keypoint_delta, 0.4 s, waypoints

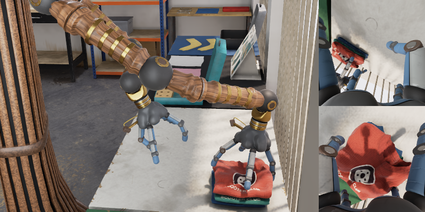R 282 844 1365, -25 97 -2, 96 25 -12, 195, tips 0 -109 178, 146 0 157, 0 110 178, -145 0 158. L 7 766 1448, 46 88 -6, -85 46 26, 119, tips 0 69 179, 146 0 157, 0 -70 178, -146 0 158. Base. Camera 911, -1 39 92, 100 3 0

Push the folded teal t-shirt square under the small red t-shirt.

R496500500500499501500500500t500500500i500500500m499499501r500500500 L500500500496502501504498499t500500500i500500500m500500500r500500500 B500500500
